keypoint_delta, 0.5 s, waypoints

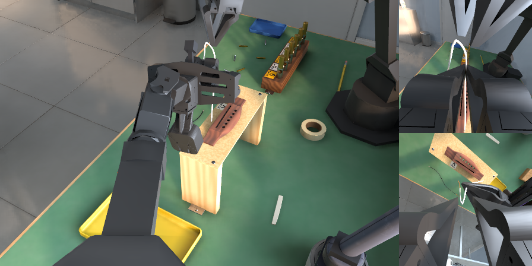R 20 337 575, -13 99 -3, 17 -1 -99, 22. L 28 393 571, 43 29 86, 90 -15 -40, 0. Camera 672, 0 70 71, 100 0 0

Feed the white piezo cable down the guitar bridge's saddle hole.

R522511507463493496465492484 L500500500500500500500500500
